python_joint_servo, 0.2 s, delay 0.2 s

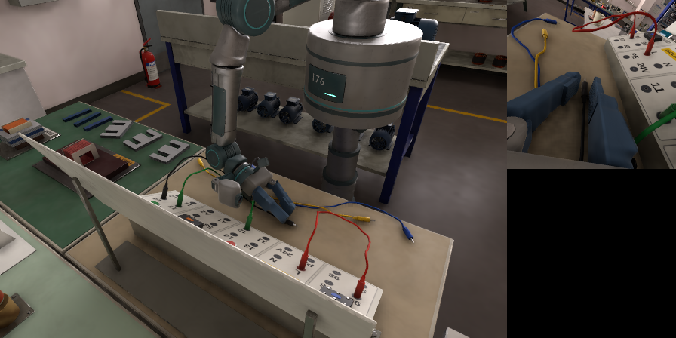R joints 4 92 79 77 72 2, 513 196 827, -9 94 -34, 98 14 12, 20. Torso joints 405. Camera 917 610 1418, -48 -64 -60, -78 62 -4
arm.servo_j([0.073, 1.608, 1.372, 1.347, 1.256, 0.034])
arm.gripper.move(0.020)
torso.move(0.405)

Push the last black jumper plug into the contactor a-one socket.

arm.servo_j([0.073, 1.631, 1.348, 1.349, 1.254, 0.033])
